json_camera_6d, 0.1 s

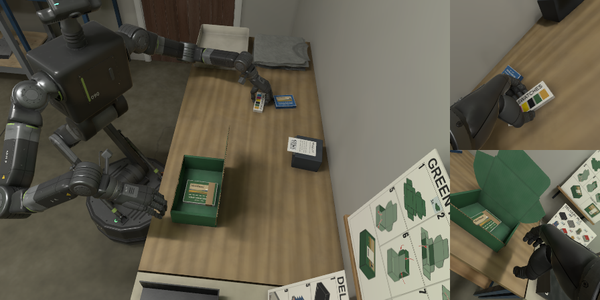R -232 176 937, 13 62 78, 99 -8 -11, 63, tips 15 8 124, 21 85 126, 4 85 125, -13 86 122, -27 88 109. L 171 -239 1482, -4 62 78, -96 -23 13, 39, tips 16 -20 124, 22 -74 125, 4 -74 125, -12 -73 122, -27 -70 109. Base. Camera 1822, 4 -62 -78
{"right": {"position": [-0.232, 0.176, 0.937], "rotation": [0.005, -0.782, 0.623, 0.991, -0.078, -0.107], "gripper": 0.063, "thumb": [0.015, 0.008, 0.124], "index": [0.021, 0.085, 0.126], "middle": [0.004, 0.085, 0.125], "ring": [-0.013, 0.086, 0.122], "little": [-0.027, 0.088, 0.109]}, "left": {"position": [0.171, -0.239, 1.482], "rotation": [-0.265, 0.750, -0.606, -0.963, -0.235, 0.131], "gripper": 0.039, "thumb": [0.016, -0.020, 0.124], "index": [0.022, -0.074, 0.125], "middle": [0.004, -0.074, 0.125], "ring": [-0.012, -0.073, 0.122], "little": [-0.027, -0.070, 0.109]}, "base": [0.000, 0.000, 0.000]}

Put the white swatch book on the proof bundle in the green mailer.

{"right": {"position": [-0.232, 0.176, 0.937], "rotation": [0.005, -0.783, 0.622, 0.991, -0.078, -0.107], "gripper": 0.063, "thumb": [0.015, 0.008, 0.124], "index": [0.021, 0.086, 0.126], "middle": [0.004, 0.086, 0.125], "ring": [-0.013, 0.086, 0.122], "little": [-0.027, 0.087, 0.109]}, "left": {"position": [0.172, -0.266, 1.449], "rotation": [-0.265, 0.750, -0.606, -0.963, -0.235, 0.131], "gripper": 0.024, "thumb": [0.017, -0.056, 0.112], "index": [0.020, -0.053, 0.120], "middle": [0.004, -0.062, 0.122], "ring": [-0.012, -0.066, 0.120], "little": [-0.027, -0.070, 0.109]}, "base": [0.000, 0.000, 0.000]}
